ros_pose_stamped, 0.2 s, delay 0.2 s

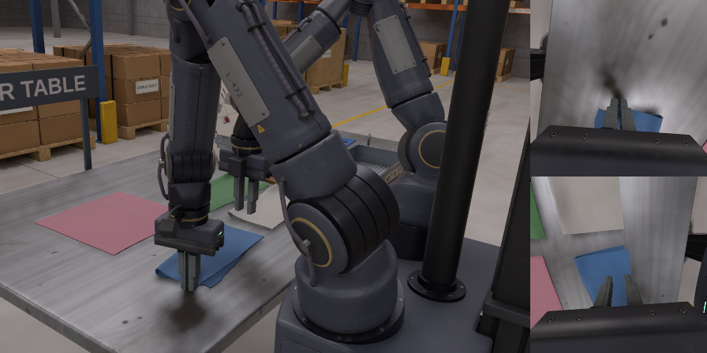R 383 -55 87, 0 0 -100, -100 0 0, 20. L 355 153 16, 0 0 -100, 97 25 0, 4. Base. Camera -159 743 491, 50 -80 -33, -84 -54 5
right_pose: {position: {x: 0.3834, y: -0.0553, z: 0.0867}, orientation: {x: -0.709, y: 0.705, z: 0.001, w: 0.001}}
right_gripper: {position: 0.0200}
left_pose: {position: {x: 0.3553, y: 0.1531, z: 0.0156}, orientation: {x: 0.611, y: 0.792, z: -0.001, w: 0.002}}
left_gripper: {position: 0.0042}
base: {forward: 0.0000, left: 0.0000, turn_left: 0.000}

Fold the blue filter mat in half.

right_pose: {position: {x: 0.3835, y: -0.0553, z: 0.0866}, orientation: {x: -0.709, y: 0.706, z: 0.001, w: 0.001}}
left_pose: {position: {x: 0.3552, y: 0.1533, z: 0.0160}, orientation: {x: 0.611, y: 0.792, z: 0.000, w: 0.000}}
left_gripper: {position: 0.0000}
base: {forward: 0.0000, left: -0.0001, turn_left: 0.000}
